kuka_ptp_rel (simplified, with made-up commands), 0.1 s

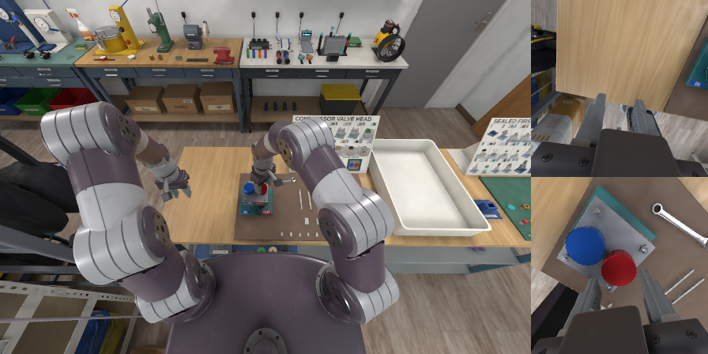R joints -27 35 29 79 1 37 -22, 452 11 166, -1 0 -100, 75 -67 -1, 54. L joints 22 15 31 103 1 29 -20, 388 320 216, 2 0 -100, 4 -100 0, 37. Torso joints 856. Base. Head 0 55. Camera 15 2 861, 57 0 -82, 0 -100 0

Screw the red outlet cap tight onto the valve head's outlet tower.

R: PTP_REL {A1 0.49, A2 -2.68, A3 0.55, A4 2.34, A5 -0.02, A6 -0.17, A7 0.53}
L: PTP_REL {A1 -0.01, A2 -0.10, A3 0.03, A4 0.11, A5 -0.01, A6 -0.07, A7 0.02}
